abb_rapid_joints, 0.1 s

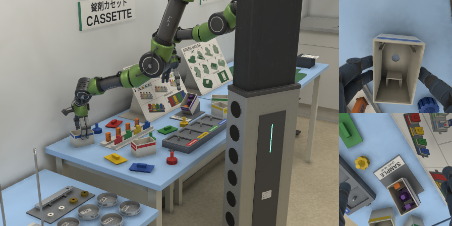R joints -24 41 38 17 -116 27, 562 30 188, 0 0 -100, 100 0 0, 126, tips 0 -75 146, 12 74 147, -12 74 147. L joints 44 13 59 35 -45 122, 471 531 53, 0 0 -100, 100 8 0, 57, tips 0 38 146, 12 -36 147, -12 -36 147. Torso joints 829. Base. Camera -1414 1069 860, 83 -43 -35, -46 -89 0
T_ROB_R: MoveAbsJ [-24.4,41.0,38.3,17.1,-115.7,26.8], vmax, fine, tool0;
T_ROB_R: g_MoveTo 126.1;
T_ROB_R: Set_thumb [0.0,-74.8,145.6];
T_ROB_R: Set_index [11.5,73.6,146.7];
T_ROB_R: Set_middle [-11.5,73.6,146.7];
T_ROB_L: MoveAbsJ [43.6,13.3,59.4,34.7,-44.9,122.2], vmax, fine, tool0;
T_ROB_L: g_MoveTo 56.9;
T_ROB_L: Set_thumb [0.0,37.7,145.9];
T_ROB_L: Set_index [11.5,-36.3,147.0];
T_ROB_L: Set_middle [-11.5,-36.3,147.0];
Set_torso [829.5];
Set_base [0.0,0.0,0.0];

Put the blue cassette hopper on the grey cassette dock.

T_ROB_L: MoveAbsJ [43.5,12.5,62.2,33.6,-46.4,123.8], vmax, fine, tool0;
T_ROB_L: g_MoveTo 40.6;
T_ROB_L: Set_thumb [0.0,36.7,145.9];
T_ROB_L: Set_index [11.5,-31.3,147.0];
T_ROB_L: Set_middle [-11.5,-31.2,147.0];
Set_base [0.0,0.1,0.0];
